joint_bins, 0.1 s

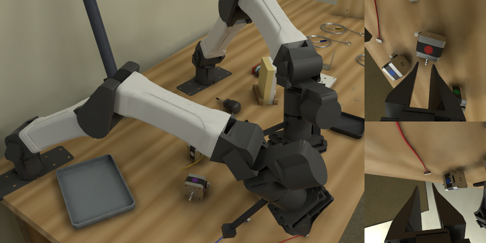R joints 23 58 45 38 63 -31, 606 -11 42, 34 63 -69, -89 46 -2, 26. L joints 23 39 72 55 90 89, 500 68 44, 23 -9 -97, -89 39 -25, 26. Camera 792 -503 651, -58 55 -60, 69 72 0

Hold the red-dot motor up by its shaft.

129 130 130 125 129 129 89 129 129 131 124 127 129 88
